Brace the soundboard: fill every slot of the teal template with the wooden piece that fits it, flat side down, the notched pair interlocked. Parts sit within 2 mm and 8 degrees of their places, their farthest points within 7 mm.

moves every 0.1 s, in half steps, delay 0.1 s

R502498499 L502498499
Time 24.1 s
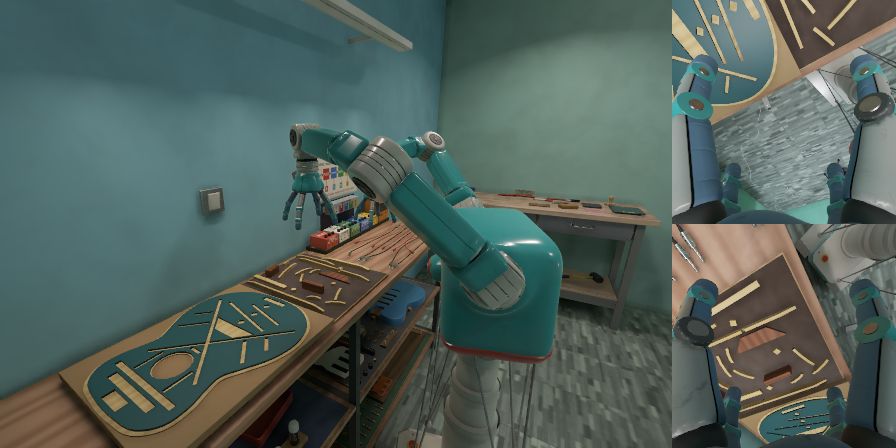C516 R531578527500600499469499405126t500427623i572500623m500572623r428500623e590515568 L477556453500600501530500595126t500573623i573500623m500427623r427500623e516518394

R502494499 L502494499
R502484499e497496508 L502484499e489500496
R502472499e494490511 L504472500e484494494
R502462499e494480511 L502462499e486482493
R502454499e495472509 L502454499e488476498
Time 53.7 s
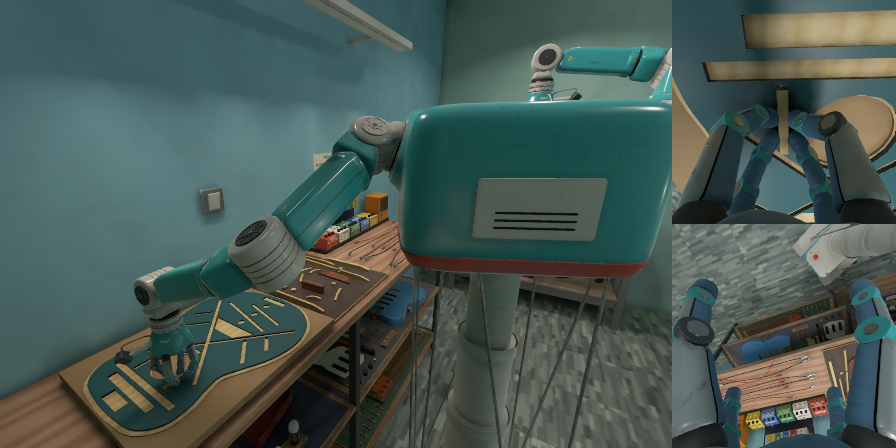C516 R644508489499600499401499515126t500427623i572500623m500572623r428500623e704468451 L407628389501600500402501483013t500513624i514500624m500486624r486500623e468547364

L500492500t500504500i504500500m500496500r496500500
L500488500t500507500i506500500m500494500r493500500
L501484498t500505500i504500500r496500500
L500480500i502500500m500497500
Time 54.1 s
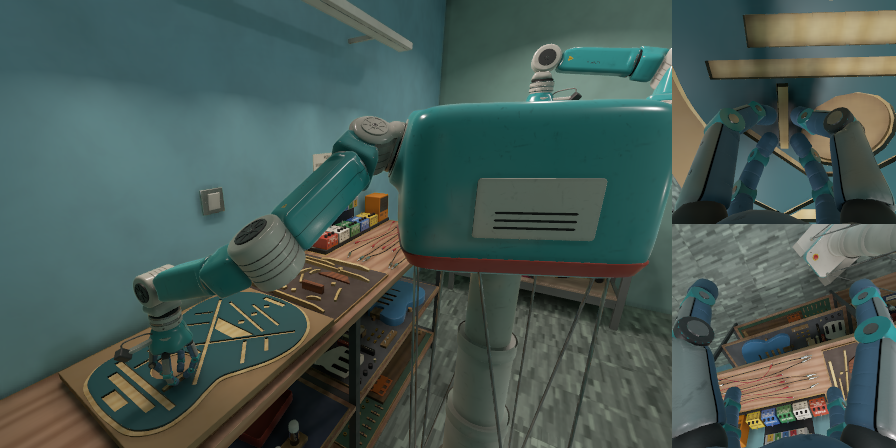C516 R644508489499600499401499515126t500427623i572500623m500572623r428500623e704468451 L407626389501600500402501483023t500518624i519500623m500482624r482500623e468546364

L502486504500504500500
L507492510500508500500
L521498526500514500500
L532498544500522500500
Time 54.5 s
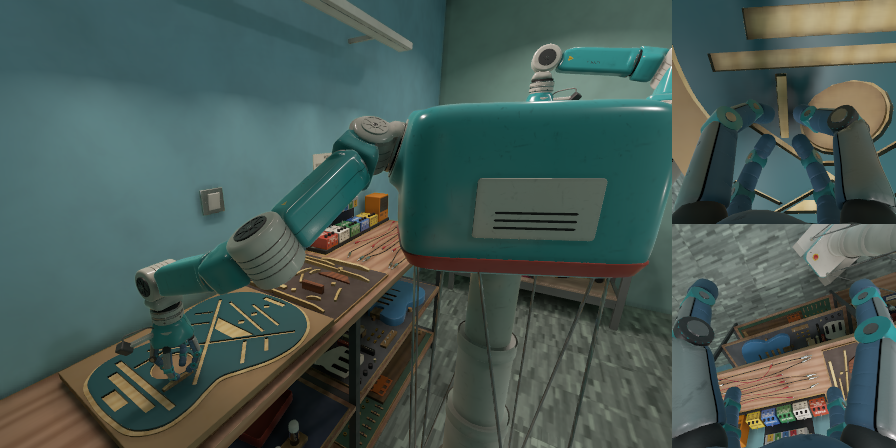C516 R644508489499600499401499515126t500427623i572500623m500572623r428500623e704468451 L408624391501600500401501487027t500520624i520500623m500480624r480500623e469544362

L545498564500526500500
L554498578500528500500e509512502
L559498584500528500500e507518508
L561498586500528500500
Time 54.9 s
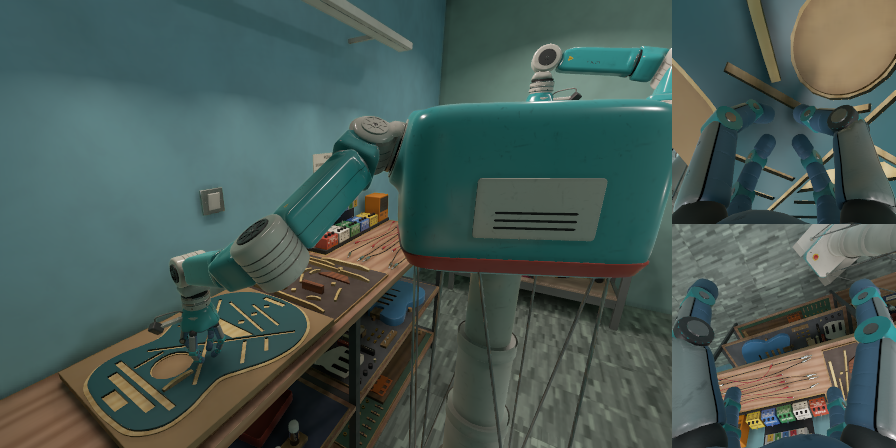C516 R644508489499600499401499515126t500427623i572500623m500572623r428500623e704468451 L418624406501600499400501507027t500520624i520500623m500480624r480500623e470545362

L561498586500528500500
L558498586501528498500
L559498584501528498500
L559498584502528501500
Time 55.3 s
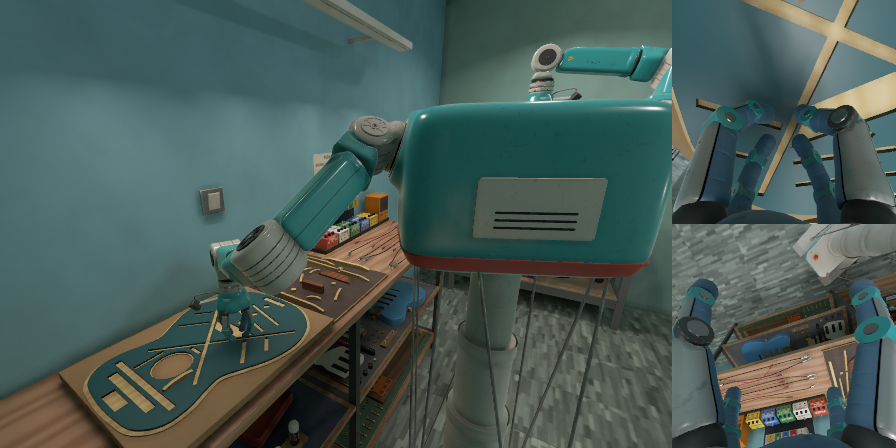C516 R644508489499600499401499515126t500427623i572500623m500572623r428500623e704468451 L431624424501600499404501528027t500520624i520500623m500480624r480500623e469549366

L561498586500528500500
L559498584501526498500
L558498583501526498500
L559498584500528500500e486534559
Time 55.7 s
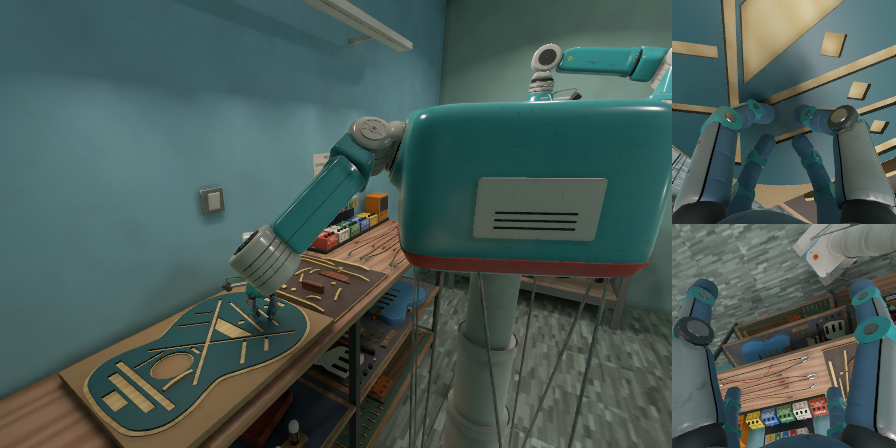C516 R644508489499600499401499515126t500427623i572500623m500572623r428500623e704468451 L445624443501600500412501547027t500520624i520500623m500480624r480500623e465554374

L561498586500528500500
L561500586500528500500
L559500584500528500500
L558500583501528498500
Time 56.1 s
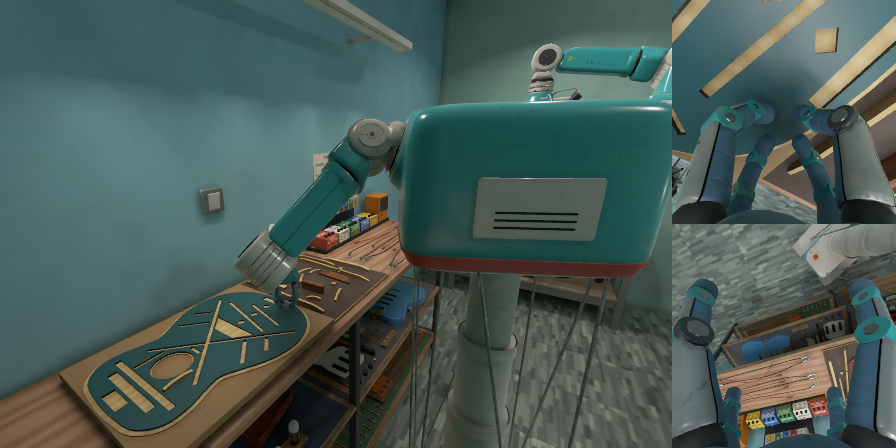C516 R644508489499600499401499515126t500427623i572500623m500572623r428500623e704468451 L458625462500600499424501565027t500520624i520500623m500480624r480500623e461561388

L558500583501528498500
L557500580500528500500
L550498570502526501500
L539498554502524501500
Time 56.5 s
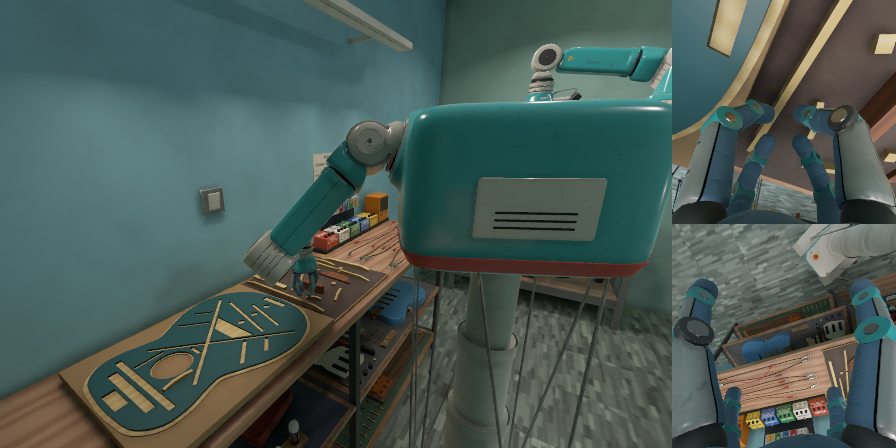C516 R644508489499600499401499515126t500427623i572500623m500572623r428500623e704468451 L470625480500600499439501579027t500520624i520500623m500480624r480500623e460566406

L523498532501518498500
L510498513501510498500
L505498504
L502498501500502500500
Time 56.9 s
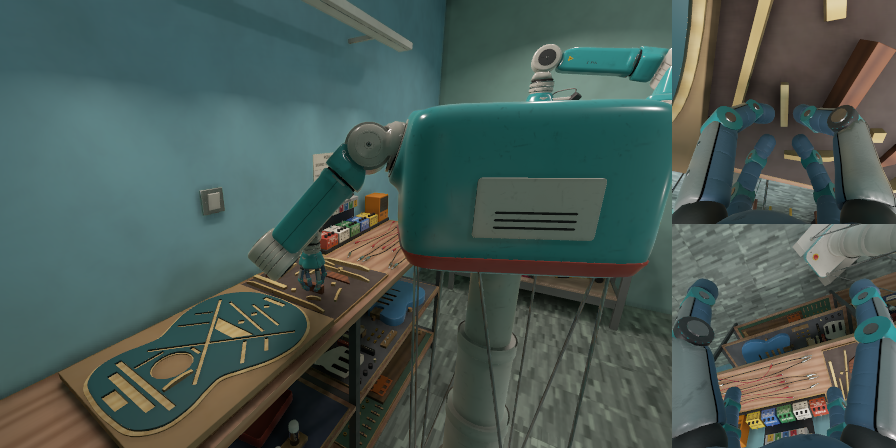C516 R644508489499600499401499515126t500427623i572500623m500572623r428500623e704468451 L475625486500600500448500586027t500520624i520500623m500480624r480500623e460567415

hold
hold
hold
hold
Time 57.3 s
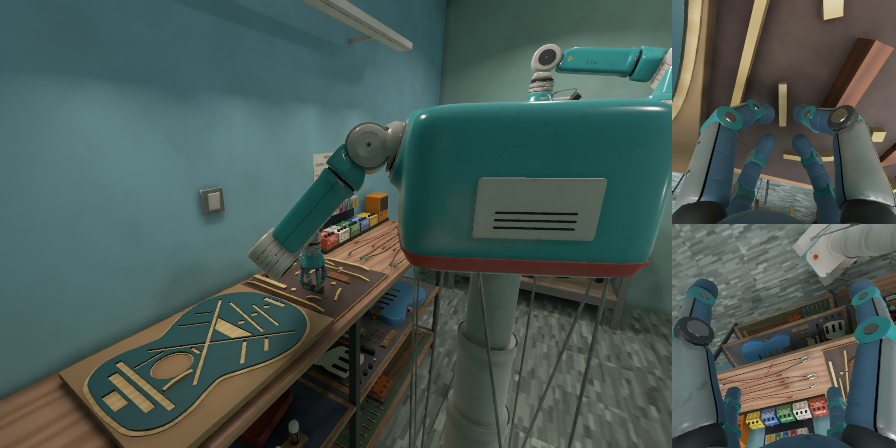C516 R644508489499600499401499515126t500427623i572500623m500572623r428500623e704468451 L475625486500600500449500586027t500520624i520500623m500480624r480500623e460567415

hold
hold
hold
hold
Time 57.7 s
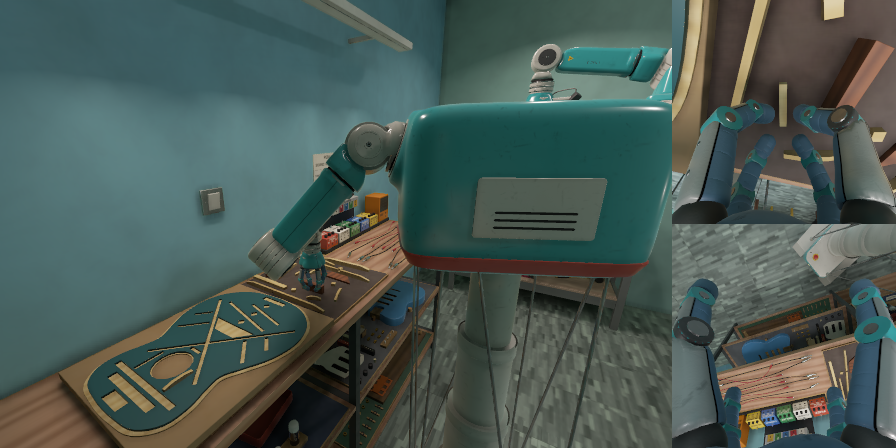C516 R644508489499600499401499515126t500427623i572500623m500572623r428500623e704468451 L475625486500600500449500586027t500520624i520500623m500480624r480500623e460567415

L500508497e510508497
L500520497
L501530498
L501536498t500495500i495500500m500505500r504500501
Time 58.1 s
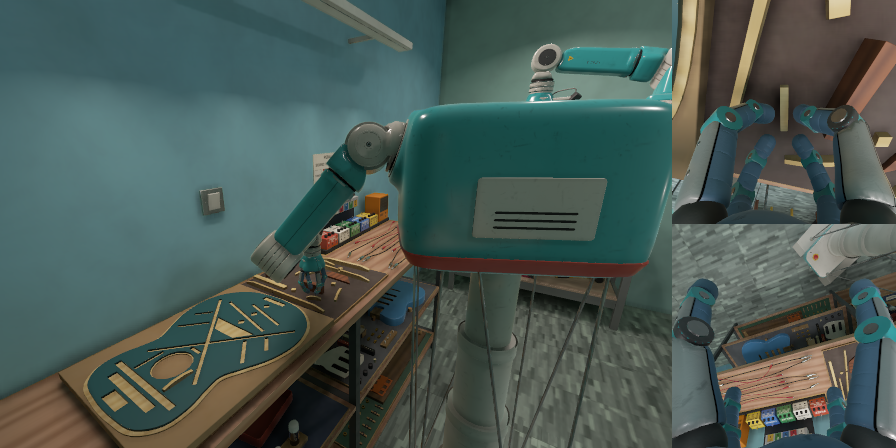C516 R644508489499600499401499515126t500427623i572500623m500572623r428500623e704468451 L475628486500600500449500586027t500520624i520500623m500480624r480500623e461568415

L501528498t500494500m500506500
L498516499t500494500i494500500m500506500r505500500
Lt500494499i494500499m500507499r506500499
L500500500t500494499i494500499m500507499r506500499
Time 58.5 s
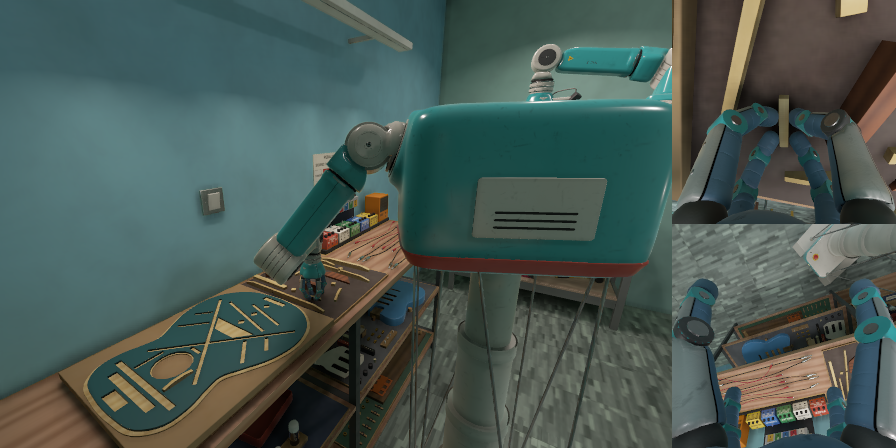C516 R644508489499600499401499515126t500427623i572500623m500572623r428500623e704468451 L475634486500600500449500586016t500514624i515500624m500485624r484500624e463570415

Lt500499500i496500500r506500500
L501498498t500497498i496500498m500504497r503500498
Lm500504497r503500498
hold
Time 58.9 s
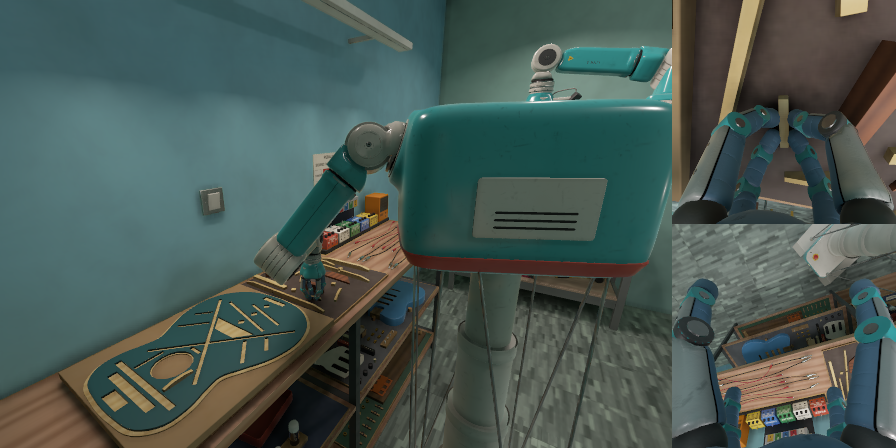C516 R644508489499600499401499515126t500427623i572500623m500572623r428500623e704468451 L475634486500600500449500586013t500513624i513500624m500487624r487500624e463570415

hold
hold
L498490499500502500500
L498482496500504500500
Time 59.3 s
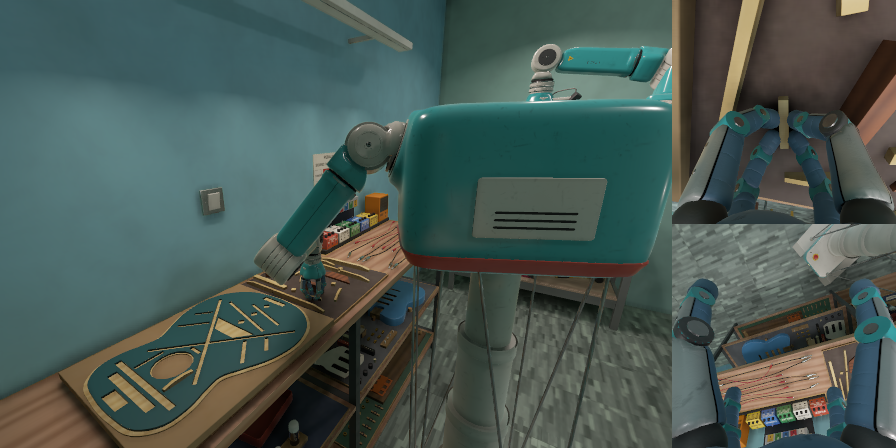C516 R644508489499600499401499515126t500427623i572500623m500572623r428500623e704468451 L475634486500600500449500586012t500513623i513500623m500487623r487500623e463570415

L494466485500512500500
L489454472500520500500
L482458451500530500500
L474470431500536500500
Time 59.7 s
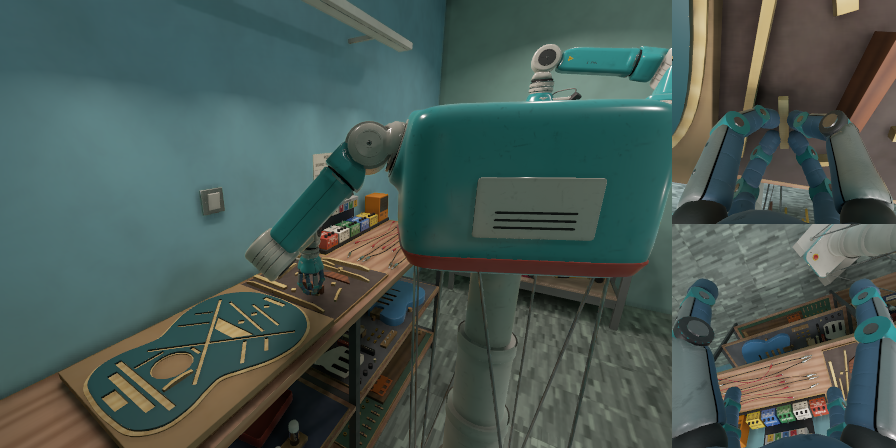C516 R644508489499600499401499515126t500427623i572500623m500572623r428500623e704468451 L473627482500600500459500591012t500513623i513500623m500487623r487500623e459566412

L468484419500538500500e471450426
L465492414500538500500e477446420
L466496412500538500500e483440422
L466498412500538500500
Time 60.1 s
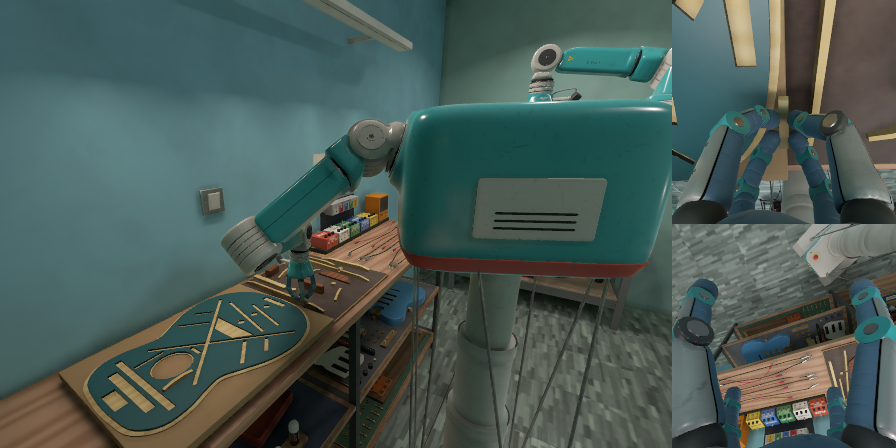C516 R644508489499600499401499515126t500427623i572500623m500572623r428500623e704468451 L466624464500600500486500599012t500513623i513500623m500487623r487500623e453555397

L464500411498538499500
R501498498 L464498411498536499500
L464498411500536500500
L466498412500538500500
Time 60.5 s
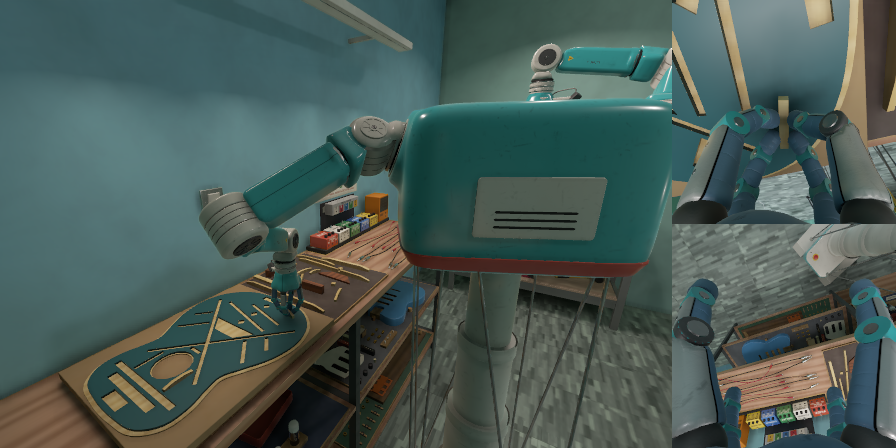C516 R644508489499600499401499515126t500427623i572500623m500572623r428500623e704468451 L458624445500600500515500599012t500513623i513500623m500487623r487500623e450540382

L468498413500538500500
L466498415500538500500
L471498428500538500500e522466454
L478498443500534500500e555516436
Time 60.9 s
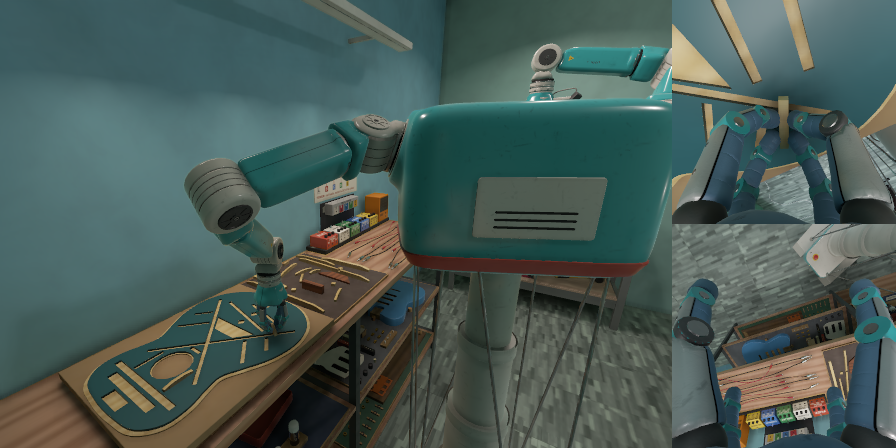C516 R644508489499600499401499515126t500427623i572500623m500572623r428500623e704468451 L451624426500600499542501591012t500513623i513500623m500487623r487500623e450525372

L486498462500524500500e555532446
L494498481500514500500e532522474
L498498493e513512492
L498500499500502500500
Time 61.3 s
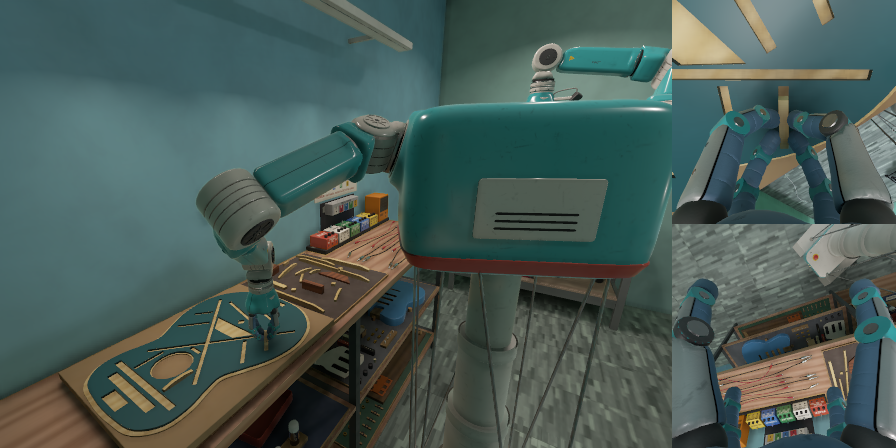C516 R644508489499600499401499515126t500427623i572500623m500572623r428500623e704468451 L449624419500600500556500583012t500513623i513500623m500487623r487500623e460528362

hold
hold
hold
hold
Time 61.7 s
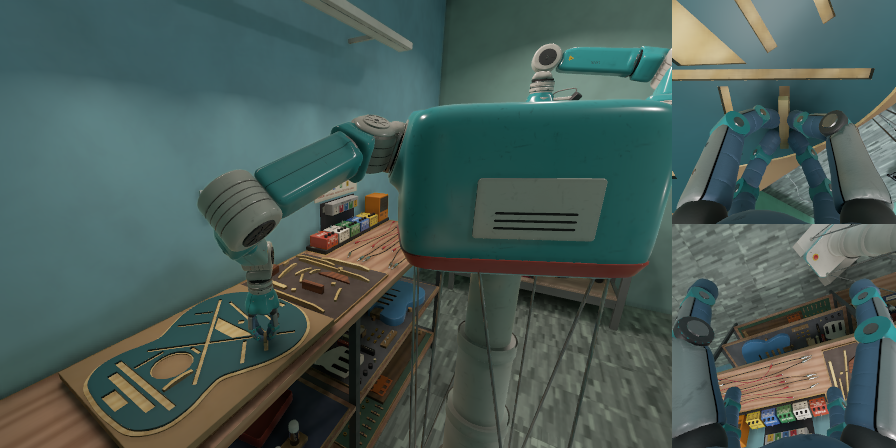C516 R644508489499600499401499515126t500427623i572500623m500572623r428500623e704468451 L449624419500600500556500583012t500513623i513500623m500487623r487500623e460528361

hold
Lt500498499m501503499r504500498
L502498501
hold
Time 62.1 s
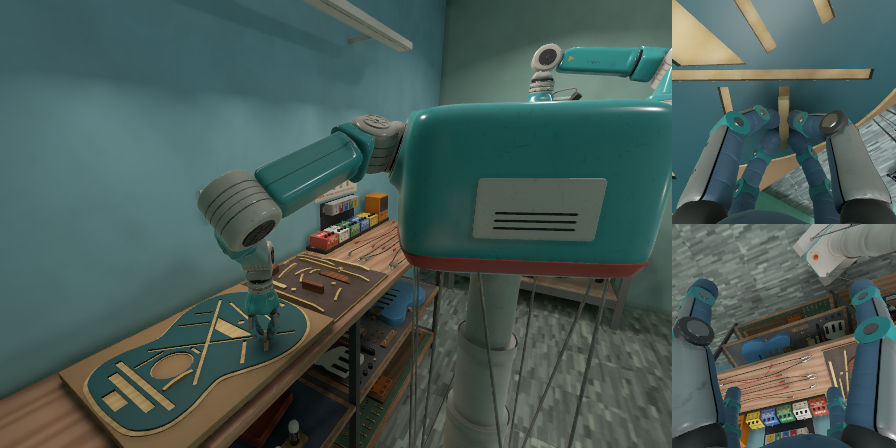C516 R644508489499600499401499515126t500427623i572500623m500572623r428500623e704468451 L449624419500600500556500583013t500513623i513500623m500487623r487500623e460528361

hold
hold
L499504502490502500500
L498510503484502501500
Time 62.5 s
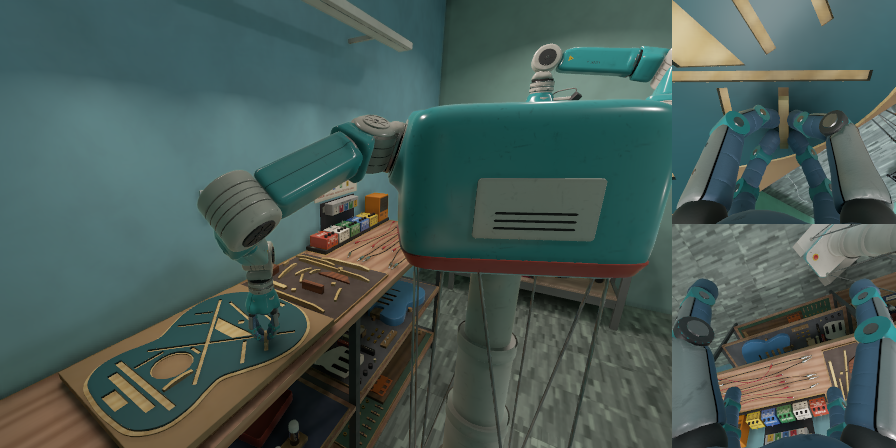C516 R644508489499600499401499515126t500427623i572500623m500572623r428500623e704468451 L449624419500600499556501583013t500513623i513500623m500487623r487500623e460529361

L498512503487502500500
L500512500
L501508498
L501504498
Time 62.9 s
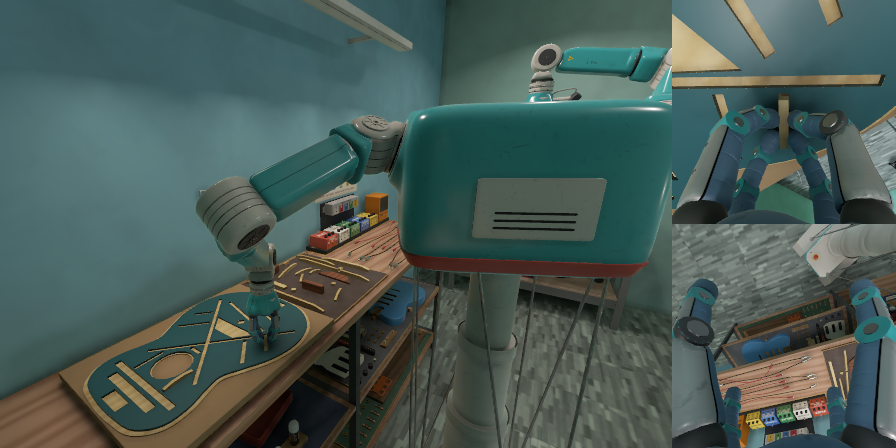C516 R644508489499600499401499515126t500427623i572500623m500572623r428500623e704468451 L449627420500600491557507582013t500513623i513500623m500487623r487500623e457531366

L500502500
hold
L500498503
L500498503503500500500
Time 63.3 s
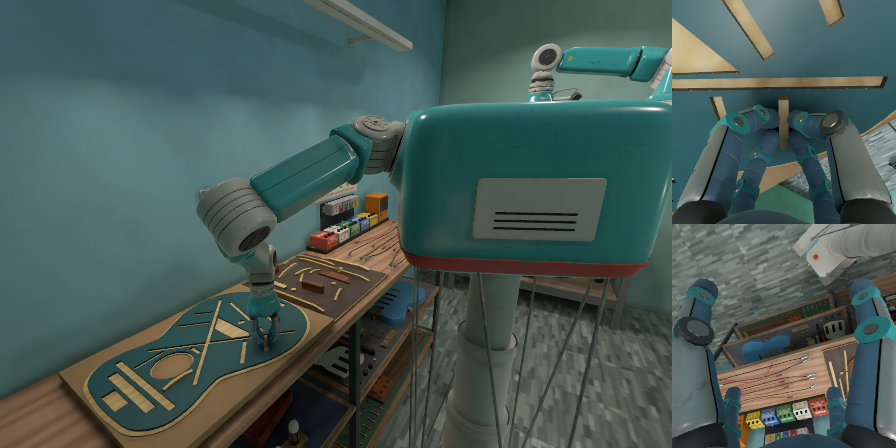C516 R644508489499600499401499515126t500427623i572500623m500572623r428500623e704468451 L449628420500600491557507582013t500513623i513500623m500487623r487500623e457532366

L500500500509500502500
L500500497512500504500
L501500496510500503500
L501498496507500500500
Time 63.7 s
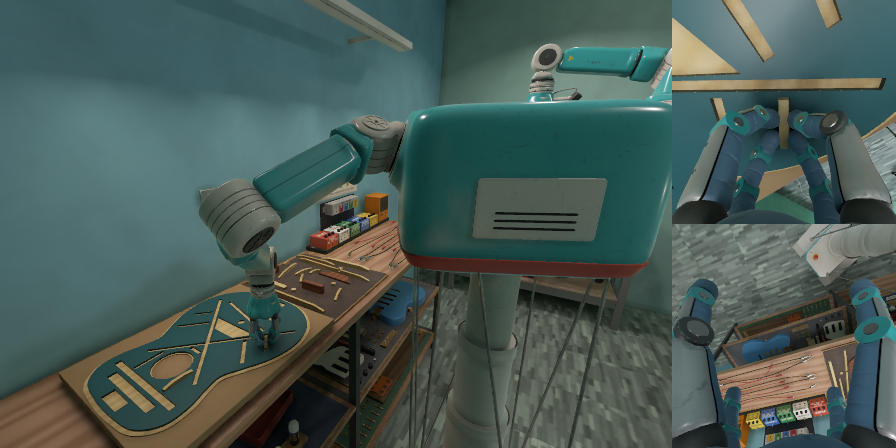C516 R644508489499600499401499515126t500427623i572500623m500572623r428500623e704468451 L449628420499600497557503582013t500513623i513500623m500487623r487500623e459532364

hold
hold
Lm501503499r502500499
Lt500499500i499500500m500501500r501500500
Lt500501500i501500500m500499500r499500500
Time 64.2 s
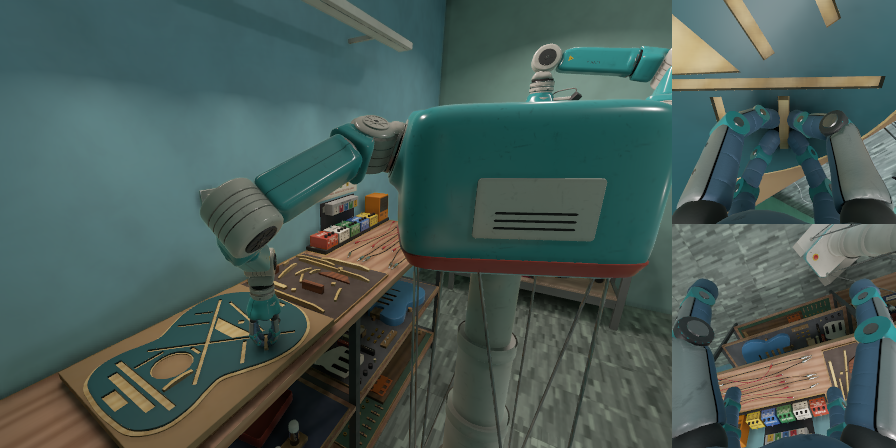C516 R644508489499600499401499515126t500427623i572500623m500572623r428500623e704468451 L449628420499600500557501582013t500513623i513500623m500487624r487500623e460531363

Lt500502500i502500500m500498500r498500500
Lt500504500i504500500m500496500r497500500
Lt500505500i505500500m500495500r495500500
Lt500505500i505500500m500495500r495500500
Li503500500
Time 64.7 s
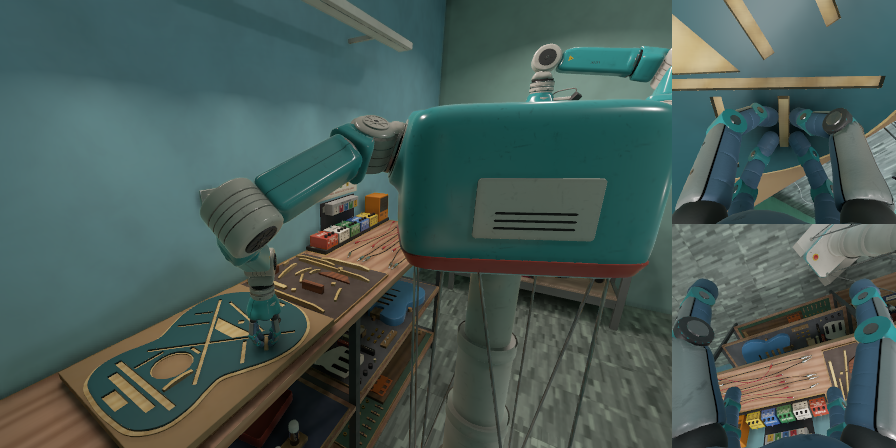C516 R644508489499600499401499515126t500427623i572500623m500572623r428500623e704468451 L449628420499600500557501582020t500517623i517500623m500483624r484500623e460531363

hold
hold
hold
L500494500
L500488500
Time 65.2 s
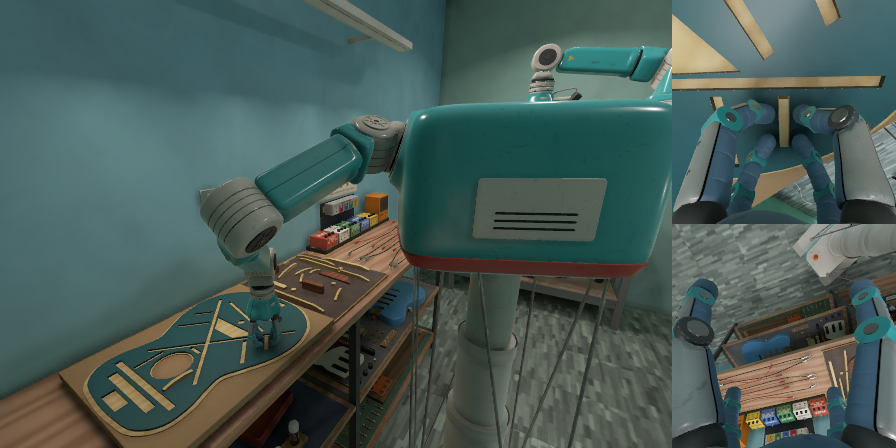C516 R644508489499600499401499515126t500427623i572500623m500572623r428500623e704468451 L449628420499600500557501582026t500520623i520500623m500480624r480500623e460531363

L500482500
L500480500
L503484502
L507492510500502500500
